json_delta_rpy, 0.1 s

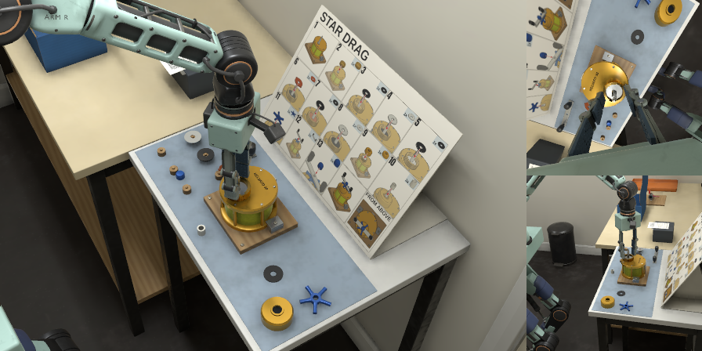R 552 -3 908, 0 -1 -100, -82 -57 0, 45. Base. Camera 116 -679 1857, 38 52 -76, 81 -58 1

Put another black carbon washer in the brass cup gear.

{"arm": {"position": {"x": -0.1, "y": 0.0, "z": 1.9}, "grip": 0.37}}
